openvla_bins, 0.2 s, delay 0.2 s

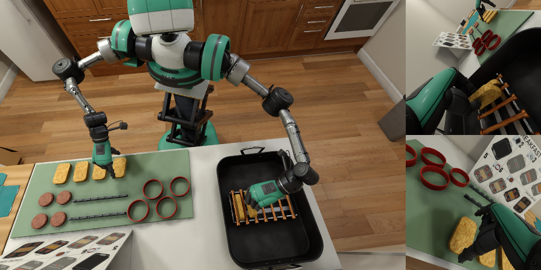R -382 130 847, 3 51 86, 4 86 -52, 66, tips 15 -9 124, 15 102 125, 6 43 74, -10 40 66, -21 39 59. L 179 244 706, -13 70 70, 98 -2 20, 7, tips 15 -30 124, 16 -59 126, 6 -45 64, -10 -42 57, -22 -42 52. Base. Camera 846, -2 -51 -86

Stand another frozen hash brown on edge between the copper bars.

128 129 129 128 128 128 190 128 125 127 128 131 127 128 128 128 128 128 128 128 128 128 128 131 132 127 129 128 0 128 128 128 128 128 128 128 128 128 128 128 128 128 128 128 128 128 128
